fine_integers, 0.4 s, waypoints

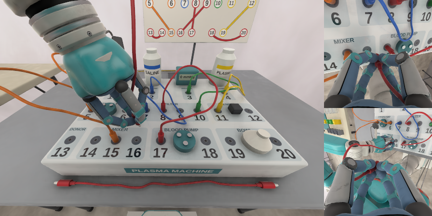R 341 -78 1191, 1 62 -78, -71 -54 -44, 6, tips 0 -15 121, 6 0 123, 0 4 122, -13 0 121. L 305 51 902, 2 -31 -95, 70 -67 23, 6, tips 0 9 121, 9 0 120, 0 -10 121, -10 0 120. Base. Head 0 41. Camera 161 0 1049, 75 0 -66, 0 -100 0
34127,-7830,119106,-23028,9686,3249,599,0,-1541,12072,592,0,12323,0,398,12175,-1320,0,12104,30532,5070,90247,26277,10789,-1509,568,0,940,12056,927,0,12024,0,-968,12056,-993,0,12004,0,0,0,10,7163

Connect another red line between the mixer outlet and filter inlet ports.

34639,-8514,116582,-23028,9681,3219,0,100,-538,11557,-1427,0,10915,0,-1319,10966,-198,-500,11503,29500,5926,88021,26999,10933,-1136,0,0,-2228,8976,-2997,0,7216,0,3069,7226,2909,0,7404,12,0,0,8,7159
